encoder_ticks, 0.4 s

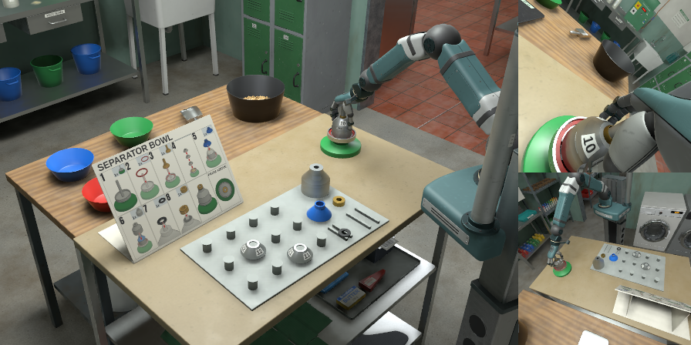R joints -5 51 84 8 -1, 736 71 109, 1 -1 -100, 99 10 0, 68, tips 15 4 124, 24 87 125, 6 88 125. Torso joints 755. Base. Camera -883 1121 1158, 76 -34 -55, -41 -91 0
1993,2631,3001,2136,2033,68,15,4,124,24,87,125,6,88,125,755,0,0,2048

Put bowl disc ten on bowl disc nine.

1994,2631,3001,2134,2032,66,15,5,124,24,87,125,6,88,125,755,0,0,2048
